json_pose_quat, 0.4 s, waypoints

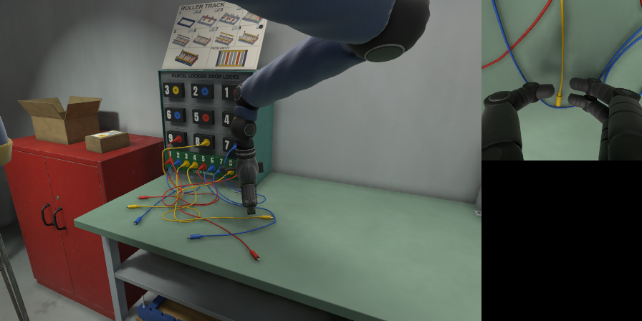R 708 -302 38, 3 -9 -100, 90 44 -1, 22, tips 0 -23 159, 15 21 160, -15 22 160. Base. Camera -42 -608 464, 86 40 -31, 42 -91 1
{"arm": {"position": [0.708, -0.302, 0.038], "rotation": [0.039, 0.527, 0.848, -0.031], "gripper": 0.022, "thumb": [0.000, -0.023, 0.159], "index": [0.015, 0.021, 0.160], "middle": [-0.015, 0.022, 0.160]}, "base": [0.000, 0.000, 0.000]}

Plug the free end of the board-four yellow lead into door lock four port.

{"arm": {"position": [0.711, -0.300, 0.031], "rotation": [0.041, 0.561, 0.827, -0.029], "gripper": 0.023, "thumb": [0.000, -0.024, 0.159], "index": [0.015, 0.022, 0.160]}}
